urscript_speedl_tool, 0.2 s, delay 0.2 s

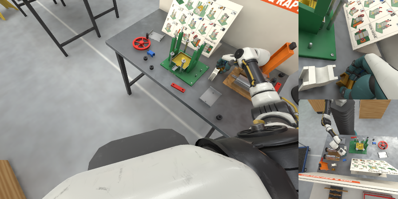R 448 615 528, 0 100 0, -26 0 97, 21, tips 16 30 124, 21 66 125, 4 65 125, -13 64 122, -28 64 109. Base. Camera 637, 0 89 46, 100 0 0

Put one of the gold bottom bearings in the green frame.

speedl(in_tool([-0.003, -0.001, -0.032, 0.00, 0.00, 0.00]), a=5)
rq_move(240)
set_thumb([0.000, 0.000, 0.000])
set_index([0.000, 0.000, 0.000])
set_middle([0.000, 0.000, 0.000])
set_ring([0.004, 0.005, 0.002])
set_little([0.000, 0.000, 0.000])
set_base([0.000, 0.000, 0.00])
